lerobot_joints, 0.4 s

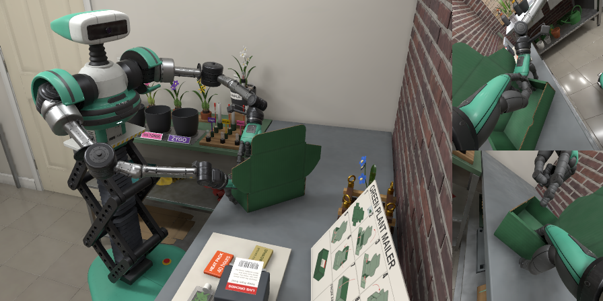R joints 59 13 -67 56 89 -40 -46, 583 66 873, 9 22 -97, 39 89 24, 26, tips 15 27 124, 21 68 125, 4 67 126, -12 68 121, -28 70 109. L joints 79 50 -85 78 118 -56 -57, 548 178 975, 1 -9 -100, -30 95 -8, 0, tips 32 -78 94, 29 -110 121, 5 -40 64, -10 -38 59, -22 -37 55. Torso joints 332. Base. Camera 1187 -906 1650, -50 74 -45, 84 54 -4
{"right_j1.pos": 58.5, "right_j2.pos": 12.6, "right_j3.pos": -67.2, "right_j4.pos": 55.6, "right_j5.pos": 89.3, "right_j6.pos": -40.1, "right_j7.pos": -45.9, "right_grip.pos": 27, "right_thumb_x.pos": 15.2, "right_thumb_y.pos": 26.7, "right_thumb_z.pos": 124.3, "right_index_x.pos": 20.9, "right_index_y.pos": 67.6, "right_index_z.pos": 125.2, "right_middle_x.pos": 3.9, "right_middle_y.pos": 67.1, "right_middle_z.pos": 125.5, "right_ring_x.pos": -12.0, "right_ring_y.pos": 67.9, "right_ring_z.pos": 121.3, "right_little_x.pos": -27.7, "right_little_y.pos": 69.8, "right_little_z.pos": 109.4, "left_j1.pos": 78.8, "left_j2.pos": 50.0, "left_j3.pos": -85.1, "left_j4.pos": 78.0, "left_j5.pos": 117.5, "left_j6.pos": -55.9, "left_j7.pos": -57.2, "left_grip.pos": 0, "left_thumb_x.pos": 32.4, "left_thumb_y.pos": -78.1, "left_thumb_z.pos": 94.4, "left_index_x.pos": 28.7, "left_index_y.pos": -109.6, "left_index_z.pos": 121.3, "left_middle_x.pos": 5.2, "left_middle_y.pos": -40.3, "left_middle_z.pos": 64.3, "left_ring_x.pos": -10.1, "left_ring_y.pos": -37.5, "left_ring_z.pos": 58.8, "left_little_x.pos": -22.1, "left_little_y.pos": -37.5, "left_little_z.pos": 55.0, "t1.pos": 331.6, "forward.pos": 0.0, "left.pos": 0.0, "turn_left.pos": 0.0}

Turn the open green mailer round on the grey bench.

{"right_j1.pos": 58.5, "right_j2.pos": 12.7, "right_j3.pos": -67.3, "right_j4.pos": 55.7, "right_j5.pos": 89.2, "right_j6.pos": -40.1, "right_j7.pos": -45.8, "right_grip.pos": 27, "right_thumb_x.pos": 15.3, "right_thumb_y.pos": 26.8, "right_thumb_z.pos": 124.3, "right_index_x.pos": 20.9, "right_index_y.pos": 67.5, "right_index_z.pos": 125.2, "right_middle_x.pos": 4.0, "right_middle_y.pos": 67.0, "right_middle_z.pos": 125.5, "right_ring_x.pos": -12.0, "right_ring_y.pos": 67.2, "right_ring_z.pos": 121.3, "right_little_x.pos": -27.7, "right_little_y.pos": 69.9, "right_little_z.pos": 109.4, "left_j1.pos": 81.2, "left_j2.pos": 53.5, "left_j3.pos": -88.6, "left_j4.pos": 79.8, "left_j5.pos": 108.8, "left_j6.pos": -47.6, "left_j7.pos": -38.8, "left_grip.pos": 0, "left_thumb_x.pos": 32.3, "left_thumb_y.pos": -78.2, "left_thumb_z.pos": 94.4, "left_index_x.pos": 28.7, "left_index_y.pos": -109.6, "left_index_z.pos": 121.1, "left_middle_x.pos": 5.2, "left_middle_y.pos": -40.3, "left_middle_z.pos": 64.2, "left_ring_x.pos": -10.2, "left_ring_y.pos": -37.7, "left_ring_z.pos": 59.3, "left_little_x.pos": -21.9, "left_little_y.pos": -37.5, "left_little_z.pos": 54.8, "t1.pos": 331.0, "forward.pos": 0.0, "left.pos": 0.1, "turn_left.pos": 0.0}
